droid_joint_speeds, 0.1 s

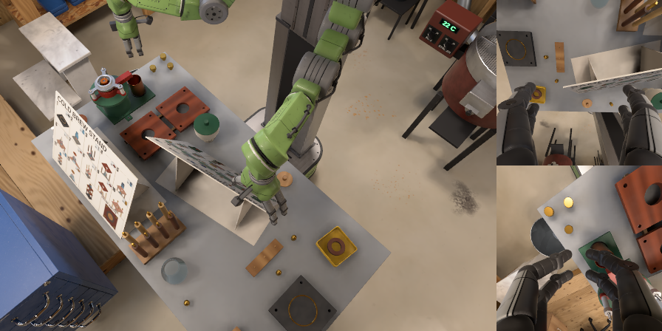R joints 38 -7 29 88 125 141 27, 378 -430 165, 1 0 -100, 50 87 0, 19, tips 18 -18 146, 18 18 146, -18 17 146, -18 -18 145. L joints 18 -9 84 37 120 147 -167, 503 331 313, 0 0 -100, 0 -100 0, 126, tips 18 74 147, 18 -74 147, -18 -74 147, -18 74 147. Torso joints 830. Base. Camera 764 528 1188, -32 -29 -90, -71 70 3

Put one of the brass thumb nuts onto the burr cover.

[0.41, -0.18, -0.48, 0.33, 0.36, -0.60, 1.25, 0.91, 0.000, 0.064, -0.017, 0.000, -0.096, -0.029, 0.000, -0.097, -0.029, 0.000, 0.093, -0.027, 0.00, 0.00, 0.00, 0.00, 0.00, 0.00, 0.00, 0.00, 0.000, 0.000, 0.000, 0.000, 0.000, 0.000, 0.000, 0.000, 0.000, 0.000, 0.000, 0.000, 0.000, 0.000, 0.000, 0.00]
